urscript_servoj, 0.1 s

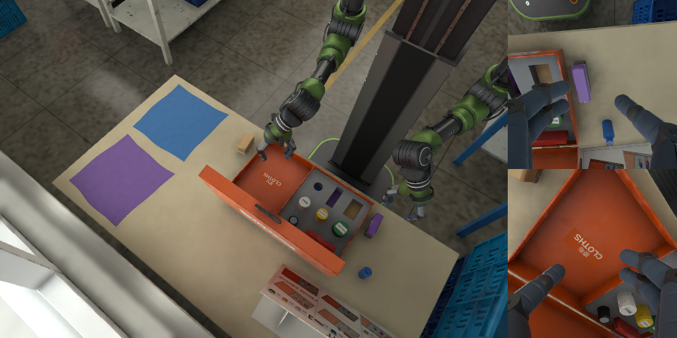R joints -10 -17 111 -30 -62 -121, 426 -202 924, 11 8 -99, -77 64 -4, 60, tips 0 -39 145, 12 38 146, -12 38 147. L joints -16 -19 117 -41 -96 -88, 364 219 951, 9 0 -100, 17 98 1, 50, tips 0 34 146, 12 -33 147, -12 -33 147. Torso joints 785. Base. Camera 949 88 1964, -37 -27 -89, -60 80 1
servoj([-0.1727, -0.2984, 1.9344, -0.5240, -1.0870, -2.1162]) # right
rq_move(133) # right
set_thumb([0.000, -0.039, 0.145]) # right
set_index([0.012, 0.038, 0.146]) # right
set_middle([-0.012, 0.038, 0.147]) # right
servoj([-0.2742, -0.3273, 2.0437, -0.7209, -1.6743, -1.5293]) # left
rq_move(154) # left
set_thumb([0.000, 0.034, 0.146]) # left
set_index([0.012, -0.033, 0.147]) # left
set_middle([-0.012, -0.033, 0.147]) # left
set_torso([0.785])
set_base([0.000, 0.000, 0.0000])

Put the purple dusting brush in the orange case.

servoj([-0.0640, -0.3160, 1.9420, -0.5752, -1.1241, -1.9977]) # right
set_index([0.012, 0.039, 0.146]) # right
servoj([-0.2975, -0.2828, 1.9787, -0.7222, -1.7175, -1.4154]) # left
rq_move(156) # left
set_index([0.012, -0.032, 0.147]) # left
set_middle([-0.012, -0.032, 0.147]) # left
